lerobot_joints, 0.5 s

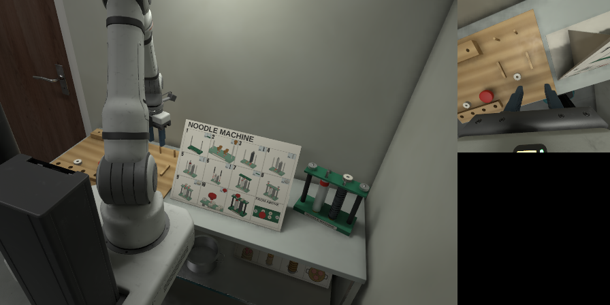R joints -24 25 124 -2 31 39, 449 170 188, 0 -2 -100, -24 -97 2, 44. Torso joints 597. Base. Camera -367 -355 814, 78 24 -57, 33 -94 6
{"j1.pos": -24.1, "j2.pos": 25.5, "j3.pos": 124.2, "j4.pos": -1.7, "j5.pos": 30.6, "j6.pos": 39.5, "grip.pos": 40, "t1.pos": 596.8, "forward.pos": 0.0, "left.pos": 0.0, "turn_left.pos": 0.0}

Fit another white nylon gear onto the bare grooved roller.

{"j1.pos": -31.6, "j2.pos": 43.1, "j3.pos": 119.3, "j4.pos": -1.8, "j5.pos": 17.7, "j6.pos": 47.3, "grip.pos": 40, "t1.pos": 596.9, "forward.pos": 0.0, "left.pos": 0.0, "turn_left.pos": 0.0}
